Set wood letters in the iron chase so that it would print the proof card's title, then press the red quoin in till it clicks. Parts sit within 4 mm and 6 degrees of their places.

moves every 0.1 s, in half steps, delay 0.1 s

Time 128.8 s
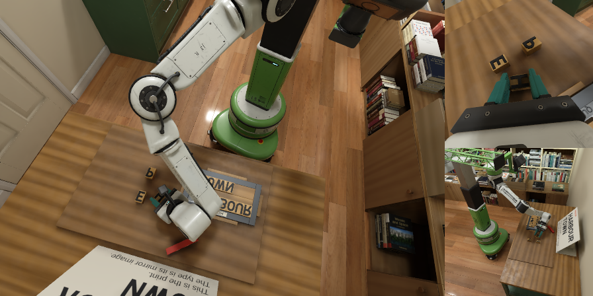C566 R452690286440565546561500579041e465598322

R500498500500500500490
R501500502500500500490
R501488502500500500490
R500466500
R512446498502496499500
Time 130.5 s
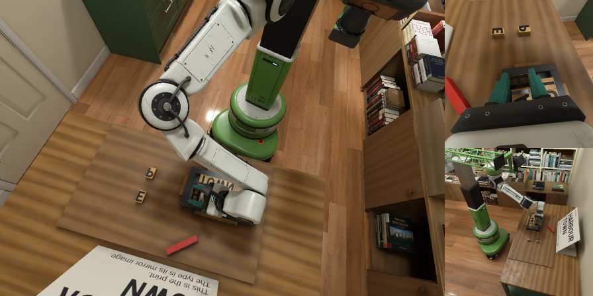C566 R484682285429565528525486596041e473593313

hold
R498510501
R498520501501500502500
R501522502
R502516499
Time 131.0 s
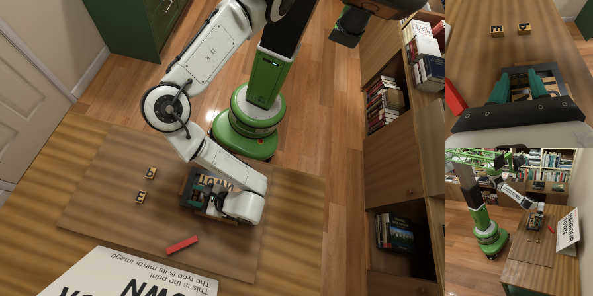C566 R484685285429564528525486596041e474595313

R500508496
R499504494497500499500
R502504496489500501500
R504508500481500504500
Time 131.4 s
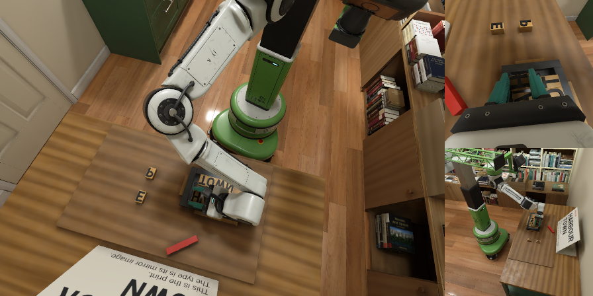C566 R484687284428565527525489596041e474596313

R508512502480500505500
R508512502484500504500
R507508500
R505504501
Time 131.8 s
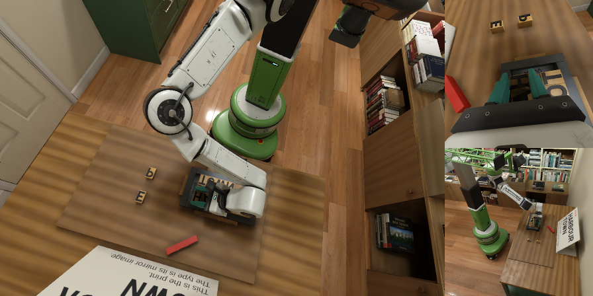C566 R485689284427565520526500597041e474598314

hold
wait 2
R500500500498500501510
R500500500498500501509
hold
